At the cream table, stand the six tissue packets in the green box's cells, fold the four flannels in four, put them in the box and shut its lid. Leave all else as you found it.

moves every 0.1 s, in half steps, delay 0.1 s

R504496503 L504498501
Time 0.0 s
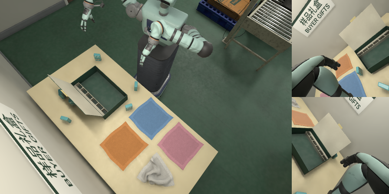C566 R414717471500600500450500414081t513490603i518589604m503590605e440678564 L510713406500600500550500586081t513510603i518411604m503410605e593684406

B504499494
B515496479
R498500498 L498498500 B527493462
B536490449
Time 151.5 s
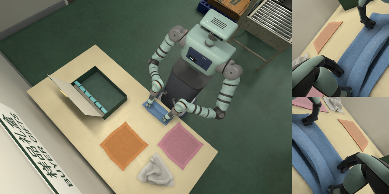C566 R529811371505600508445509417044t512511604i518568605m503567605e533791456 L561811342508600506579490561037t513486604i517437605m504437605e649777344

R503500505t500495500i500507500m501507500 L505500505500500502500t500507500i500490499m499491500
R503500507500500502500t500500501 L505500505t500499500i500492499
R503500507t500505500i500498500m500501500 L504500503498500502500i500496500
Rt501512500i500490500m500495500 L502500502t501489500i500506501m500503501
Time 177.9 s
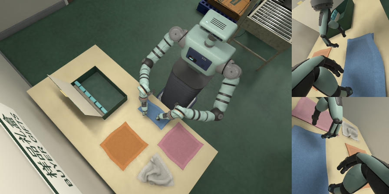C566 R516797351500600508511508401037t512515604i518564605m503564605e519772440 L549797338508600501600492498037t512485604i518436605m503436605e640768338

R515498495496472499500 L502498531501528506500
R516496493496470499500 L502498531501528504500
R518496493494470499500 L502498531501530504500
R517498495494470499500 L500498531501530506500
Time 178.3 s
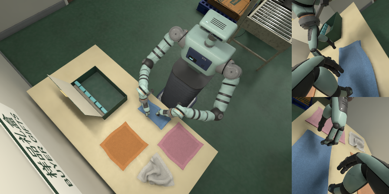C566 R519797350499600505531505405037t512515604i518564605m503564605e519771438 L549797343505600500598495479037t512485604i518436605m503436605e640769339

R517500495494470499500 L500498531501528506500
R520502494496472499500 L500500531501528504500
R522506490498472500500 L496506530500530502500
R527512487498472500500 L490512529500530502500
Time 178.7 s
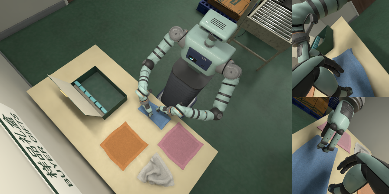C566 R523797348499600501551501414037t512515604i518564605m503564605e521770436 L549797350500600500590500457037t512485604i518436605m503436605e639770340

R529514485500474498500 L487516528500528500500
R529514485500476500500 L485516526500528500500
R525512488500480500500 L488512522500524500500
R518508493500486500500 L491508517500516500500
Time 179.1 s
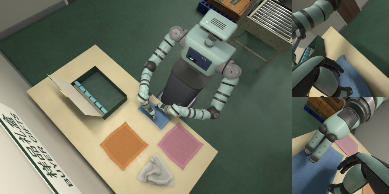C566 R528801344500600500568500427037t512515604i518564605m503564605e524768430 L546801356500600500579500438037t512485604i518436605m503436605e634771342

R511502498500492500500 L496502511500508500500
hold
hold
hold
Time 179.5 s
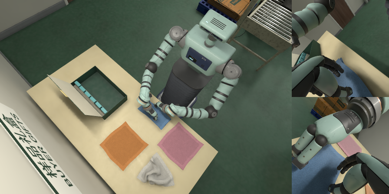C566 R531803343500600501573500432037t512515604i518564605m503564605e526767427 L544803358500600500573500432037t512485604i518436605m503436605e631771343

R499504504t500499500i500501500m500501500 L500504500t500501500i500499500m500499500
R501510504t500498500i500502500m500502500 L500510500t500502500i500498500m500498500
R502514502 L500514500
R502516502t501498500i500502500m500502500 L498518500t500502500i500498500m500498500
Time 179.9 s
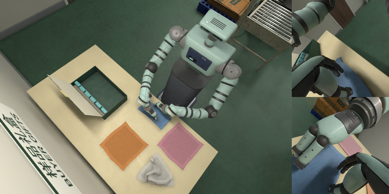C566 R531805343500600501573501432039t512514604i518565605m503565605e526768427 L544805358500600500574500432039t512486604i518434605m503434605e631771344

R501516504 L498518500
R501518504t500498500i500502500 L500518498t500502500
R501516504m500501500 L500516498i500499500
R502512502t500499500 L500510500
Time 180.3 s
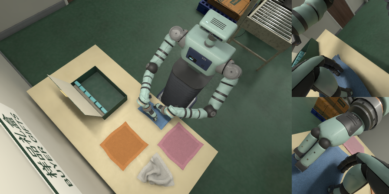C566 R531809343500600501573500432043t513512604i518567605m503567605e527769428 L544809357500600500574500432043t512488604i518433605m503433605e631773345

L500504502
hold
hold
R502498502m501500500
R502500502 L502500500
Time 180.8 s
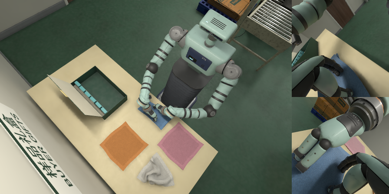C566 R531811343500600500573500432044t513511604i518568605m503568605e528770428 L544811357500600500574500432043t512489604i518433605m503433605e631773346

R502502502
R502502502 L502500502
Lt501500500m501499500
R502500502 L502500502
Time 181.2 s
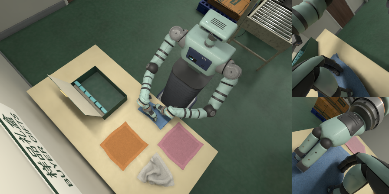C566 R531811343500600500573500432044t513511604i518568605m504567605e528770428 L544811357500600500574500432043t512489604i518433605m503433605e631774346

Rt500499500 L500502500
R502500502i500500501
R502502502t500502500i500498500m500498500 L502500502t500498500i500502500m500502500
Rt500506500i500496500 L502502502t500494500i500504500
Rt501513499i500492499m500496500 Lt501488499i500508499m500503500
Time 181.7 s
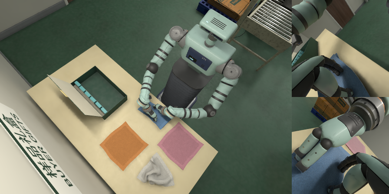C566 R531812343500600500573500432043t512511604i518567605m504567605e528770428 L544811357500600500574500432043t512489604i518433605m504433605e631774346

Rt501517497i500490498m500495499 Lt501484498i500510499m500505500
R500502502t501516496i500489498m500494499 L502502500t501485497i500510498m500506499
Rt500510498i500493499m500495499 Lt501490498i500507499m500506499
Rt500502500i500497500m500497500 L502502500t501497500m500504500
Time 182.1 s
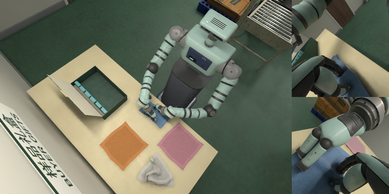C566 R531812343500600500573500432022t514526602i518558604m504562604e528770428 L544812357500600500574500432023t513475603i518442604m504438604e631774346

Rt499497502i500499501m500499501 Lt500502501i500501501
R502502502t499496501i500500501 L500502500t500503501
Rt499496501m500499501 Lt500503501
L502504500t500503501i500499500
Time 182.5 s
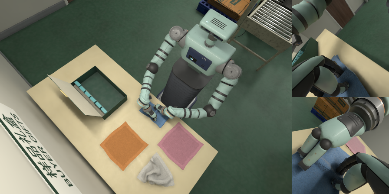C566 R531812343500600500573500432019t513526603i518556604m504559604e528770428 L543812357500600500573500432017t513474603i518445605m504442604e631774347

Rt500496501i500502501 Lt500504501i500498500m500499501
Rt500494502i500504501m500501501 Lt500506501i500496501m500498501
Rt500493502i500505501m500502501 Lt500508501i500495501m500497501
Rt500494501m500503501 Lt500508501i500495501
Rt500495500i500505500 Lt500507501i500495501m500496501
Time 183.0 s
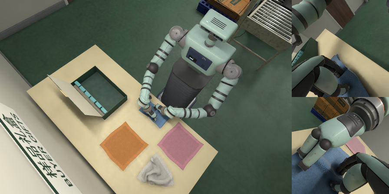C566 R531812343500600500573500432024t513521604i518558605m504559605e528770428 L544812357500600500573500432023t512478604i518443605m504441605e631774347

Rt500495500i500505500 Lt500506501i500495501
Rt500495500m499503500 Lt500505501i500495500
Rt500499501i500500501m499500501 Lt500501501i500499500m500500501
Rt500505499i500498500m500499500 L502502500t501495499i500503499m500501500
Rt501513498i500493499m500496500 Lt501489498i500508499m500503500
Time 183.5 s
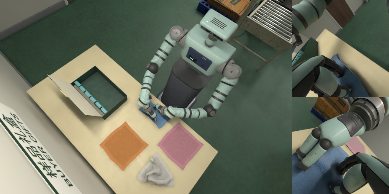C566 R531812343500600500573500432030t513518604i518561605m503560605e528770427 L544812357500600500573500432030t512482604i518440605m504440605e631774346

Rt502520494i500488497m500494498 L500504500t502483496i500511498m500504499
Rt502520494i499488497m500493498 L500504500t502483495i500511497m500505498
R499502504t501516494i499489497m500493498 L502504500t502482494i499512496m500506498
Rt500511497i499492498m500495500 Lt501489496i499509497m500504499
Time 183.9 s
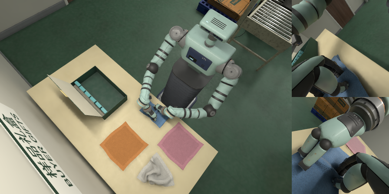C566 R531812343500600500573500432012t514531602i518554604m503556604e528770427 L543812357500600500573500432012t513470602i518447604m504444604e631774347

Rt500507498i500493498 Lt501492498i500507499m500503500
R500504502t500504499i500495499m500498500 L502504500t501496499i500505500m500501501
Rt500502500i500496500 Lt501498500i500503500
R500502502t499501500i500497500 Lt500498500
Rt499503500 Lt500499500
R500504502t500506499i500495499m501497500 Lt501497499i500504499m500501500
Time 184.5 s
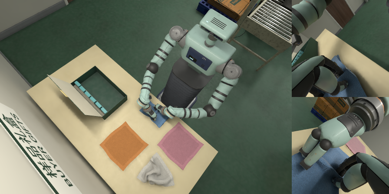C566 R531812343500600500573500432011t514530603i517553605m503554604e528770428 L543812357500600500573500432010t513470603i517449604m504446604e631774347

Rt501513496i500491497m501495499 Lt501490497i500508498m500504500
Rt501519492i500487495m501492498 Lt502483494i500512496m500506499
Rt502522490i499484494m500491497 Lt503479491i500515494m500507497
Lt503478490i499516494m500507497
R500502502m500491497 Lm500507498
Rt502521490i500485494 L502504500
R498504502 Lt503478490i501516494m501507498
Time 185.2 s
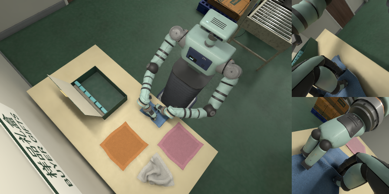C566 R531812343500600500573500432006t514533603i517550604m503552604e528770428 L544812357500600500573500432006t512468603i516451604m503449604e631774347

Rt502522490m501491497 Lm501508497
Ri499485494 Lt503477489i500516493
Rm500490496 Lt503476489m500508497
Rt501522489i498484494 Li498516493
